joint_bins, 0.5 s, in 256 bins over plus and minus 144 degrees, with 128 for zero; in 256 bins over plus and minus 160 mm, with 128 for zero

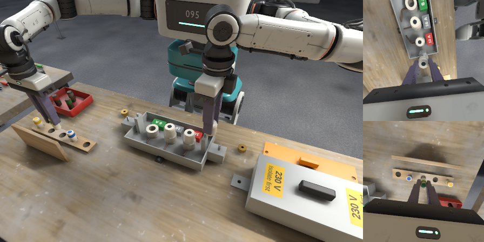R joints 100 41 -101 70 -81 88 -154, 568 -307 88, 1 0 -100, 4 -100 0, 20. L joints 97 44 -83 110 -81 99 155, 418 181 134, 0 0 -100, -100 4 0, 34. Torso joints 337. Base. Camera 807 294 521, -65 -34 -68, -45 89 -2

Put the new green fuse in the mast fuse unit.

133 125 131 139 131 132 142 29 128 128 128 128 128 128 128 3 128 128 128 128
